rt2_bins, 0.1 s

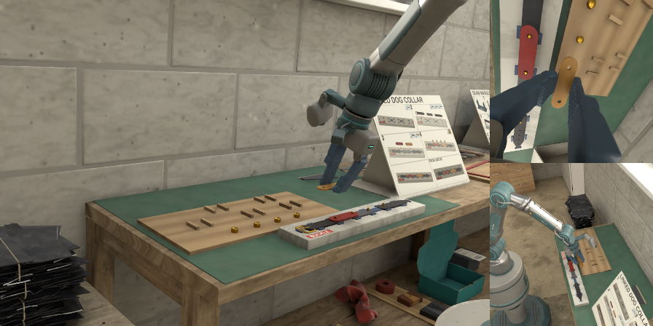R 548 -179 909, 31 1 -95, 95 -1 31, 23. Camera -97 691 1185, 71 -67 -23, -67 -74 8

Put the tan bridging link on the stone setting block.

0 119 113 128 128 128 128 200
